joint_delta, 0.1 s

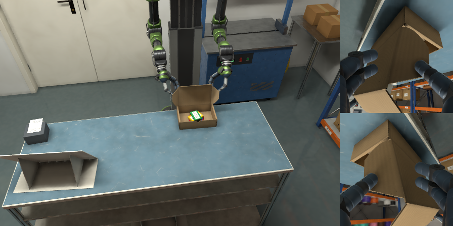R joints -3 -23 121 1 -47 -134, 434 -133 986, 28 50 -82, -86 51 1, 53, tips 0 -35 146, 12 34 147, -12 34 147. L joints -4 -24 122 0 -48 -132, 433 132 987, 28 -50 -82, 85 52 -2, 52, tips 0 35 146, 12 -34 146, -12 -34 146. Torso joints 778. Base. Camera 1755 -231 2055, -72 4 -69, 8 100 -3

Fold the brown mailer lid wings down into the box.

R483510496482494523499t500501499i500500500 L482511493481495524501t500500500i500500500m500499500 B500500500
